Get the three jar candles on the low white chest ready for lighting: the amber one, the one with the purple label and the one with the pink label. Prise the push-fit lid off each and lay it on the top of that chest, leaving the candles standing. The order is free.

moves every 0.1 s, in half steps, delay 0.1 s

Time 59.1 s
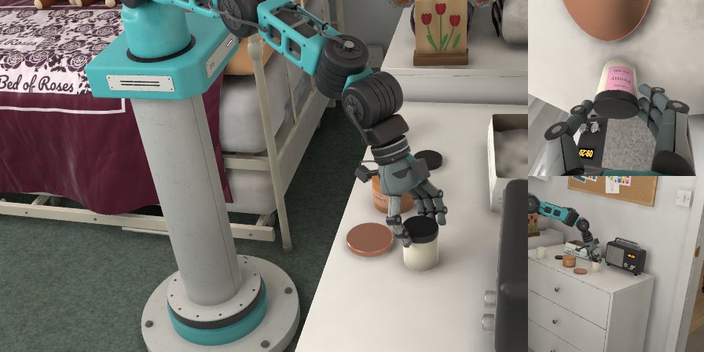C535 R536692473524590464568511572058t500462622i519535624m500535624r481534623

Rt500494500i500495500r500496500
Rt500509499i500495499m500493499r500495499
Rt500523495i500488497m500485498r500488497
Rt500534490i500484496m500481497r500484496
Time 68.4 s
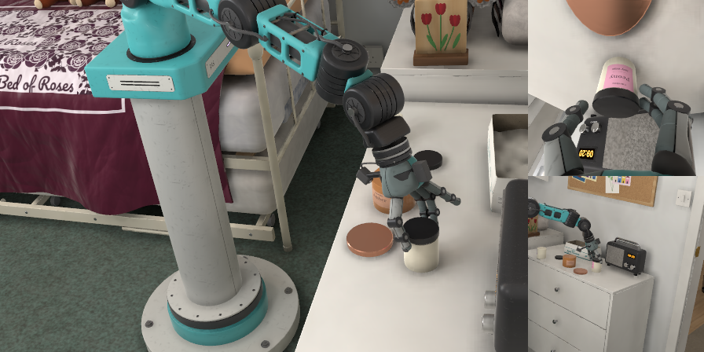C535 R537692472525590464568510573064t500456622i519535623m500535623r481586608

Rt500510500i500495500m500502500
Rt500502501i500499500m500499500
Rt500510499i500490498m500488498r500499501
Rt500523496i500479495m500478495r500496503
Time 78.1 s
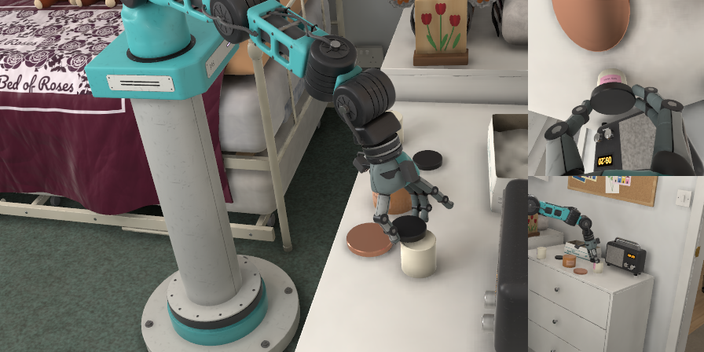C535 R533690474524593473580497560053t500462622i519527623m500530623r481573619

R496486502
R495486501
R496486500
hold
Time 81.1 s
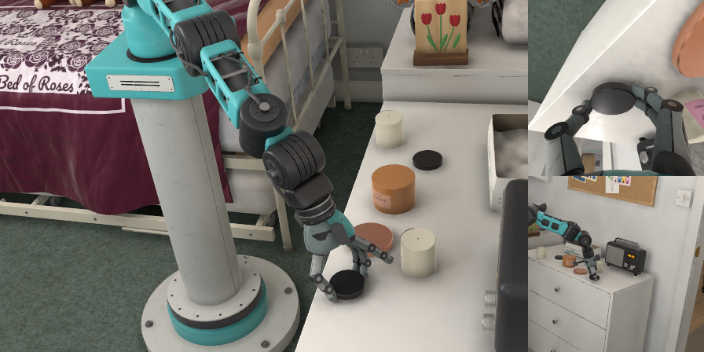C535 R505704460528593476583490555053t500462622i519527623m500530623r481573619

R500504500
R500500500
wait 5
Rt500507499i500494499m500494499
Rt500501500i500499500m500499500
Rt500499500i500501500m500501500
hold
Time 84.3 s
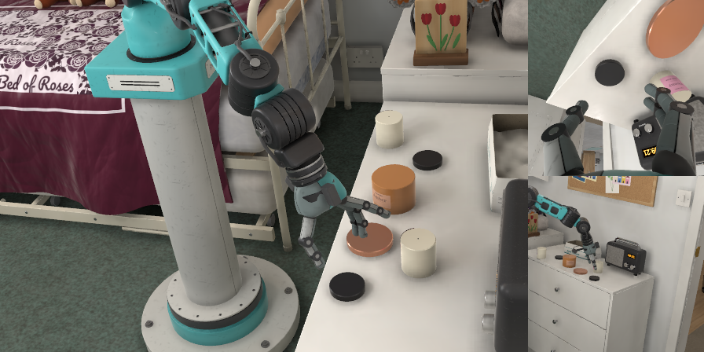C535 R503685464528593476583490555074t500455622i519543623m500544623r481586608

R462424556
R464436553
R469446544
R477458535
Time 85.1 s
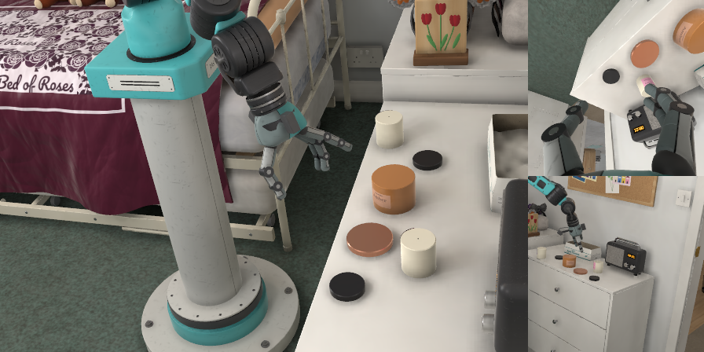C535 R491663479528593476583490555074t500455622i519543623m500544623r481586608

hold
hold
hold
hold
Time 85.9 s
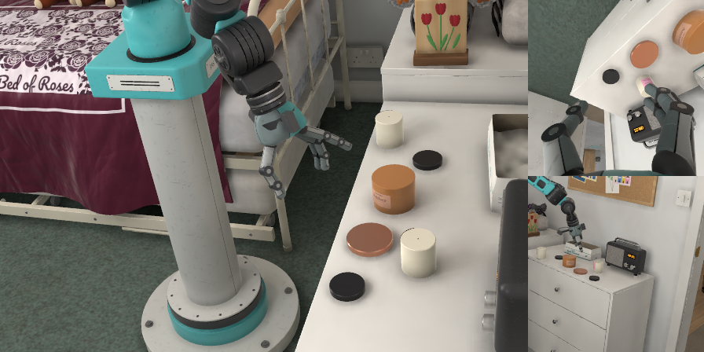C535 R492663480528593476583490555074t500455622i519543623m500544623r481586608

done
